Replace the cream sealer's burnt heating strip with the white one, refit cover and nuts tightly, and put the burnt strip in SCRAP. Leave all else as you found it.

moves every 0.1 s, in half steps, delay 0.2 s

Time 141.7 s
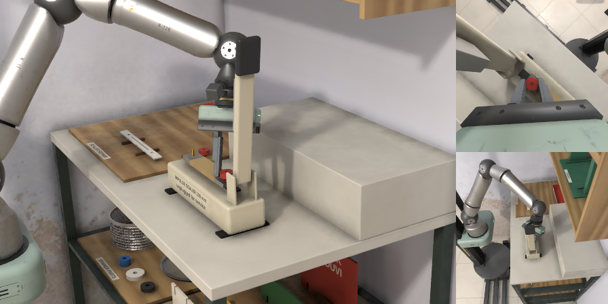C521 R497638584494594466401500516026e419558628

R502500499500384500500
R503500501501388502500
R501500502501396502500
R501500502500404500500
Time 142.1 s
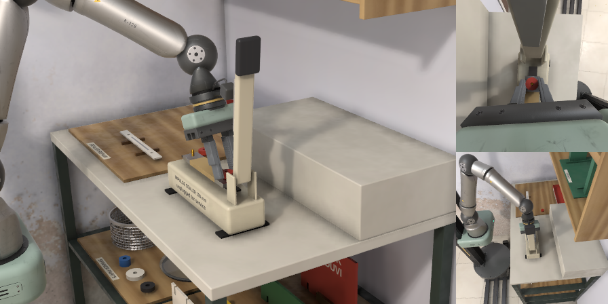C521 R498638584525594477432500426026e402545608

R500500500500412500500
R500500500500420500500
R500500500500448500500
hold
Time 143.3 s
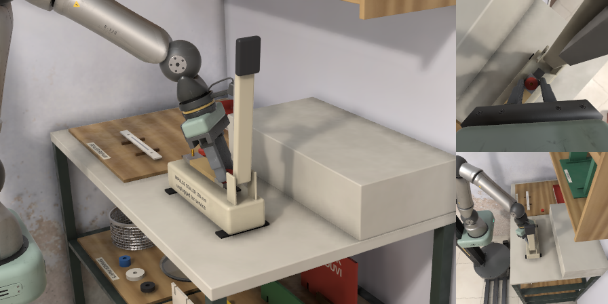C521 R497638584530594484454500411034e399543603

R499500498500614500500
R500500500500616500500
R497500499500616500500
R497502499500616500500
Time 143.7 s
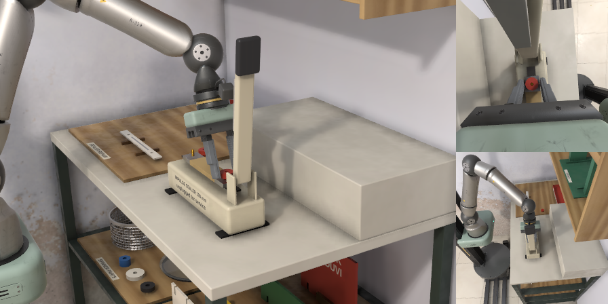C521 R497638584508594467403500476034e410551619

R498502501500608500500
R498502501500592500500
R500500500500556500485
R500500500500498500500
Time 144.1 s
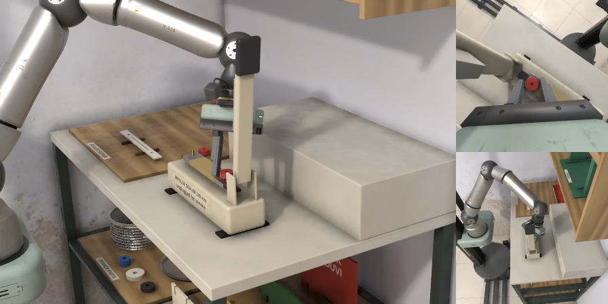C521 R497638584484594470412500547034e421560628

R499500498499446498500
R499500498500410500500
R502498499500390500492
R502500499500382500500
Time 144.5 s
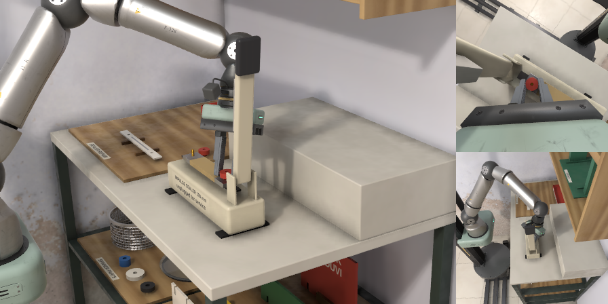C521 R497638584488594468407500536025e422560628

R503500501501382502500
R501500502501382502500
R501500502501386502500
R501500502501398502500
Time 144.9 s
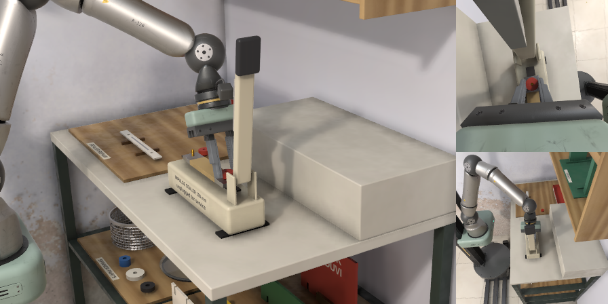C521 R497638584517594470413500450024e407549616

R501500502500406500500
R501500502500414500500
R498498501500426500510
R498498501500472500500
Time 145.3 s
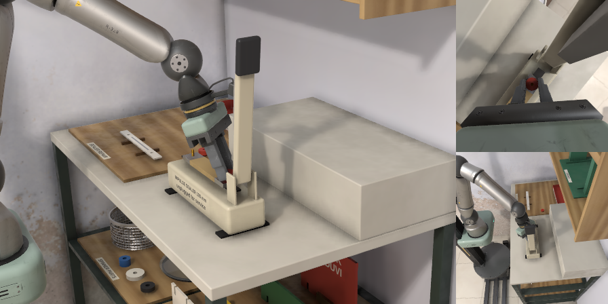C521 R498638584534594493480500402024e398543599

R499500498500528500500
R501502502500564500500
R500500500500582500500e514508544
R499500498500592500500
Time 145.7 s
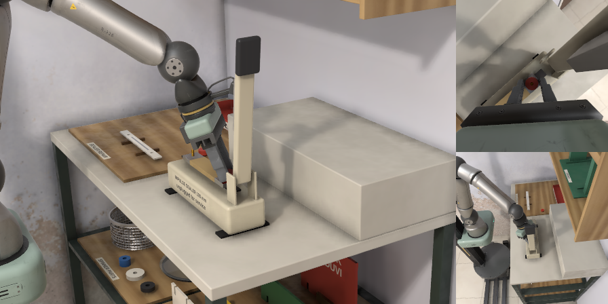C521 R498638584533594490470500404034e398543600

R499500498500604500500
R499500496500614500500
R500500500500616500500
R500500500500616500500
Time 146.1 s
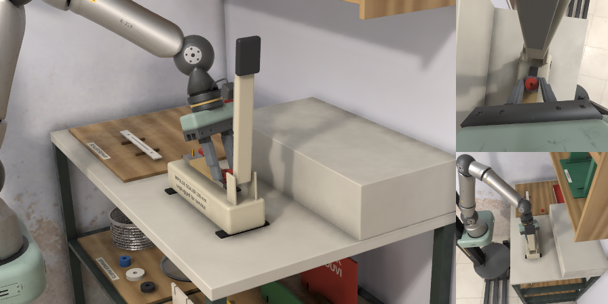C521 R497638584519594472418500443034e402545610

R497500499500616500500
R498502501500610500500
R498502501500594500500
R500502500500560500485
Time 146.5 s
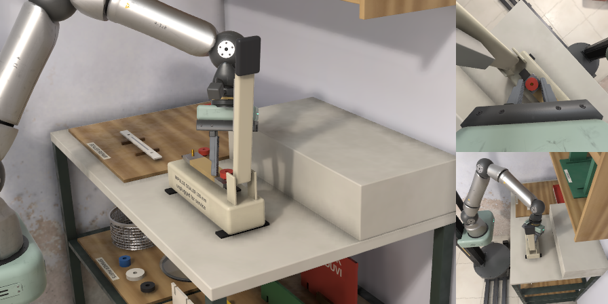C521 R497638584490594467404500529034e417556625

R500500500500502500500e504506507
R500500500500450500500
R502500499500412500500
R502500499500390500500
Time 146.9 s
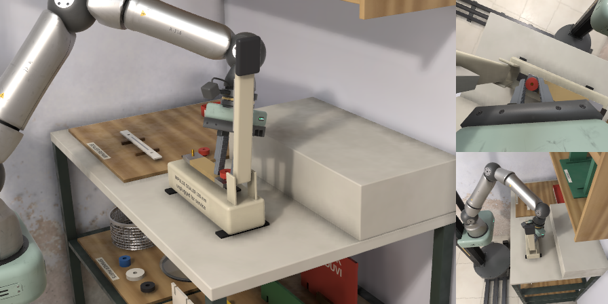C521 R497638584484594470411500546026e423561629

R502500499500382500490
R501500502500382500500
R501500502503382501500
R501500502503386501500
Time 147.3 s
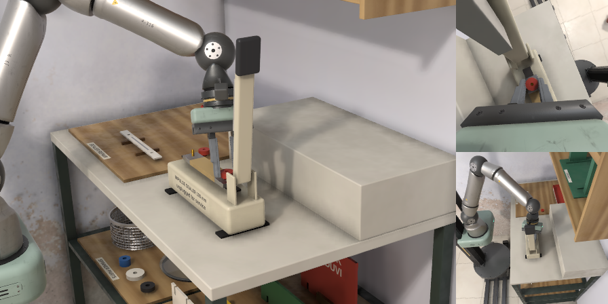C521 R497638584509594466404500473025e411552622

R501500502500394500500
R499500503500402500500
R499500503500412500500
R498500501500422500500
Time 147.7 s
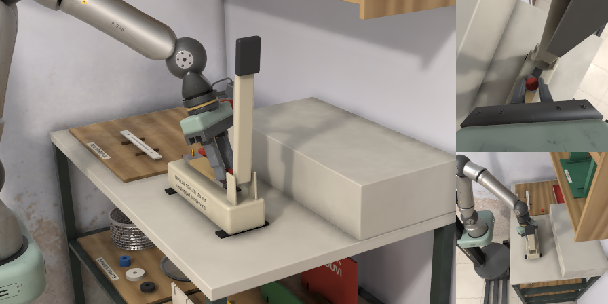C521 R498638584532594488463500407025e398543601

R498500501500448500500
R498500501500478500500
hold
hold
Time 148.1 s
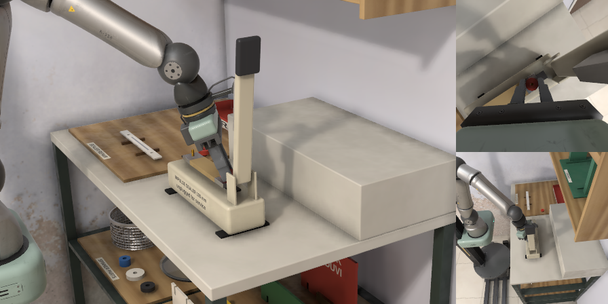C521 R498638585534594500500500400025e398542597

R497500499498524501510
R497500499498550501509
R500500500500568500500
R500500500500582500500
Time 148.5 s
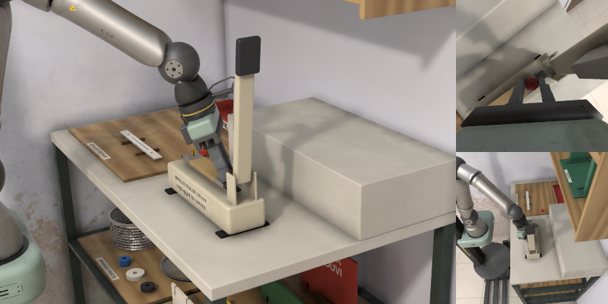C521 R498638584534594496488500401035e398542598

R500500500500594500500e523514558
R499500498500606500500
R500500500500612500500
R499500498499616498500
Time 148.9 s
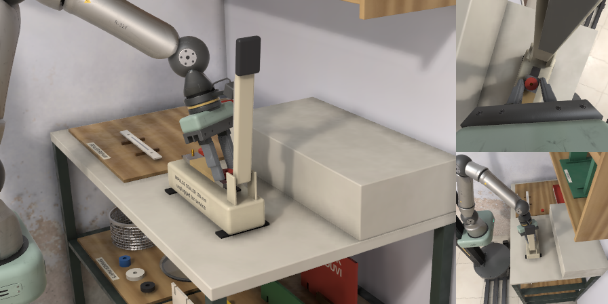C521 R497638584524594476430500429034e401544606

R497500499499616498500
R498502501500616500500
R498502501500608500500
R498502501500592500500
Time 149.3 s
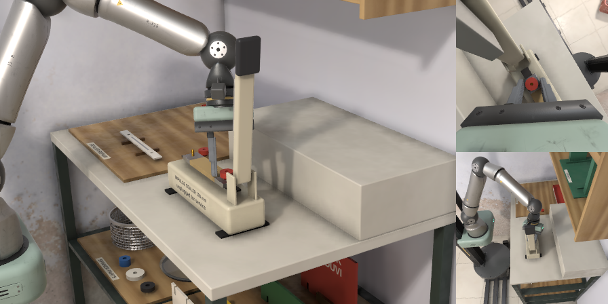C521 R497638584497594466400500510034e413553623

R498500501500554500485
R500500500500496500500
R500498500500446500500
R500498500500408500500
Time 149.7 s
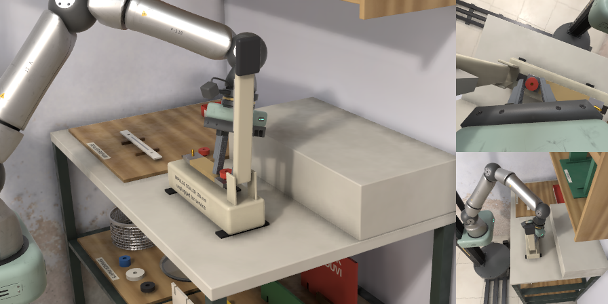C521 R497638584480594472419500559026e425563628

R502498499500388500500
R502500499501382502500
R502500499501382502490
R501500502501382502500
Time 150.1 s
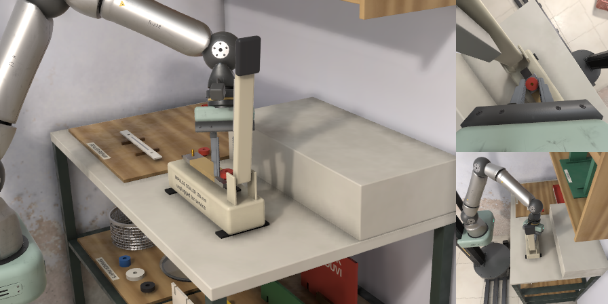C521 R497638584503594466400500493026e414554623

R501500502500388500500
R501500502500398500500
R501500502500406500500
R501500502500412500500
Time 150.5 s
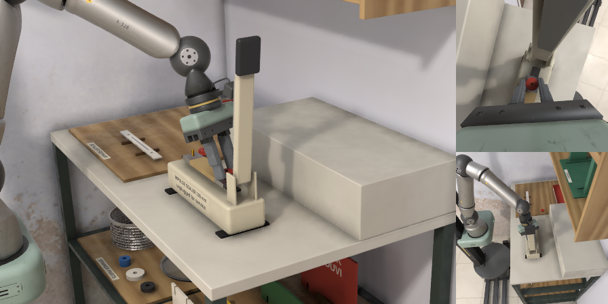C521 R498638584530594482449500414026e399543603

R498498501500424500510
R500498500500472500508
R500500500500528500500
R501502502501564502500
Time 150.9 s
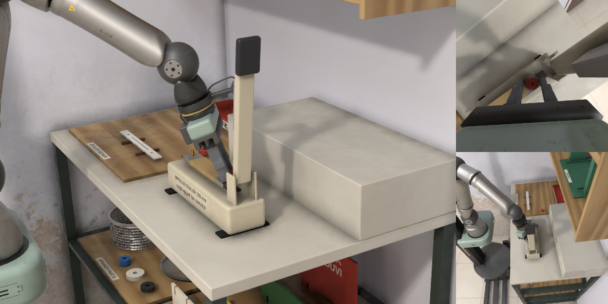C521 R498637584535594498494500400034e397542597

R499500498500582500500e514508542
R499500498500594500500
R500500500500604500500
R499500496498614501500
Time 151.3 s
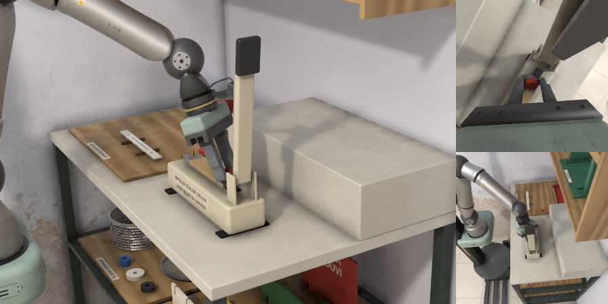C521 R497638584527594480440500420034e400544605

R497500499498616501500
R498500501500616500500
R500502500499616498500
R500502500499610498500
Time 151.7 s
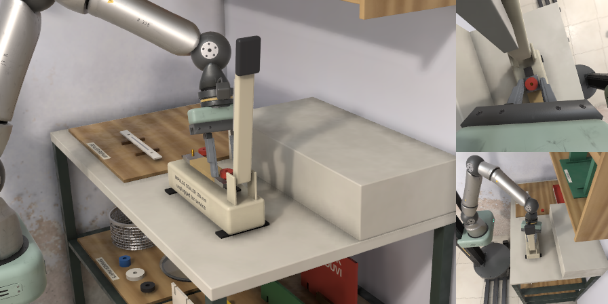C521 R497637584501594466400499496034e413553622

R498502501500594500500
R497500499500560500485
R500500500500504500500
R500500500500450500500
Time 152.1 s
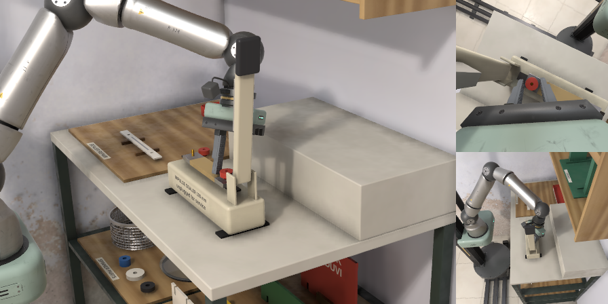C521 R497638584480594472418500557034e424561628

R500500500500410500500
R502500499501390502500
R502500499501384502492
R503500501501382502500
